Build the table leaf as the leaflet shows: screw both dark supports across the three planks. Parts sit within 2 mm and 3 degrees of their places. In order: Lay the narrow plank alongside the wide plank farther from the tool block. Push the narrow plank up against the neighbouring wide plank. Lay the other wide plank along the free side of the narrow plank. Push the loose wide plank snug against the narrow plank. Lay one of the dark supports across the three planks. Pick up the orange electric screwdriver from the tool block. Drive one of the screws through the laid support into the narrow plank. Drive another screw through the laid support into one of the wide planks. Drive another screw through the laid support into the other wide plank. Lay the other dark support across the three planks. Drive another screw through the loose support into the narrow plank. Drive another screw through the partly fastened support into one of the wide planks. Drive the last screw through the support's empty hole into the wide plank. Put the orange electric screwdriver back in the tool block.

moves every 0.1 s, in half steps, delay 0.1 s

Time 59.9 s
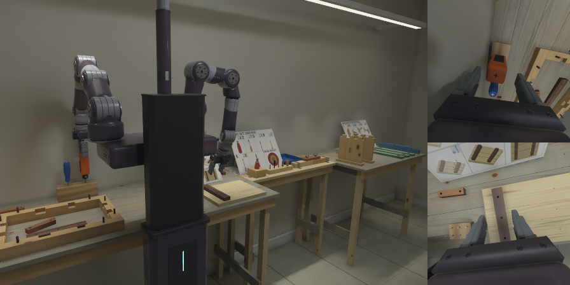C511 R504613616477590537584499554055e515492594 L332593618498600504553505416075e358483578

L500558498
L500554498
L500542498
L502530496
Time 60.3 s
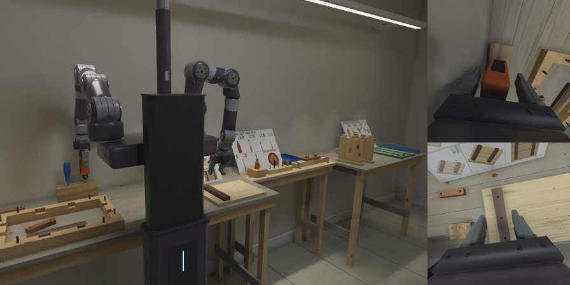C511 R504613617477590537584499554055e515492594 L332606618497600504553505416075e356492582

L500518498
L500510498
hold
hold
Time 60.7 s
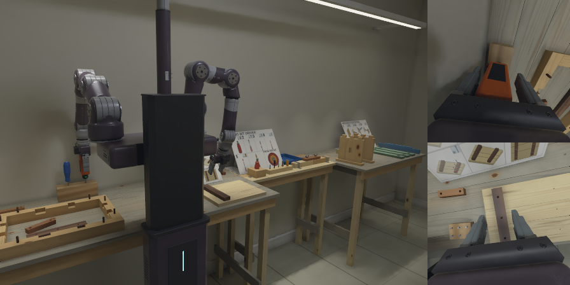C511 R504613617477590537584499554055e515492594 L332611618497600504553505416075e355496583

hold
L500498498500500500460
L500498498500500500460
L500498496500500500460
L500498498502500500490
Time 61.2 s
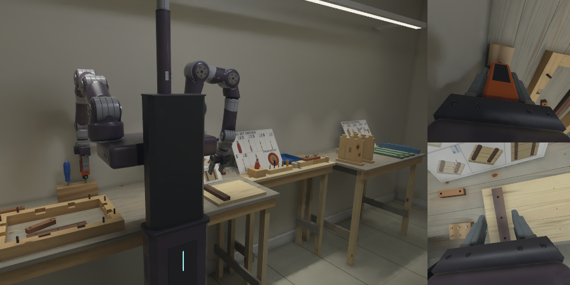C511 R504613617477590537584499554055e515492594 L332611618497600504553505416046e355496583

L500498498502500500490
L500498498502500500490
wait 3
L500494498
L500484498
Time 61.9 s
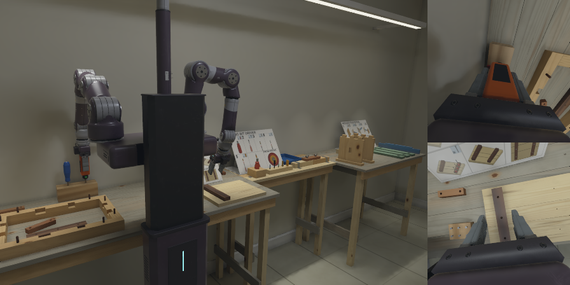C511 R504613617477590537584499554055e515492594 L332611618498600504553504416046e355496583

L500472498
L502458498
L502448498
L502436496
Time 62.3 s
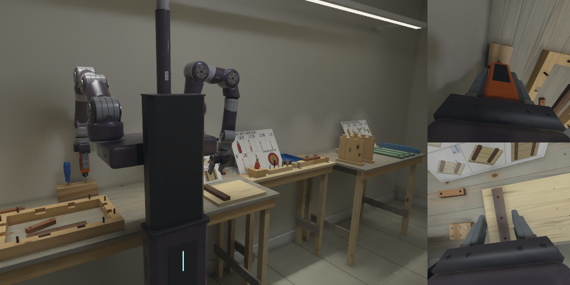C511 R503613617477590537584499554055e515492594 L332606618498600504553504416046e356492582

L504430496
L512436490
L524448480
L543466467498500498500
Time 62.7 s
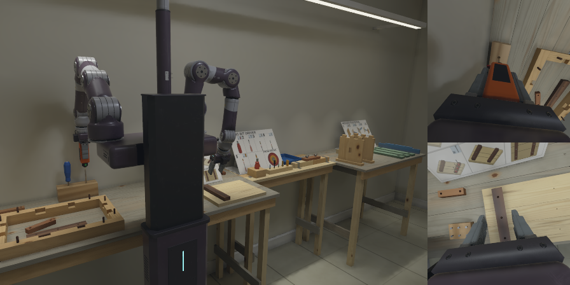C511 R504613616477590537584499554055e515492594 L334593617497600505553505416046e359482577

L563482453
L579494444498498498500
L589502438496500498500
L593506434496500496500
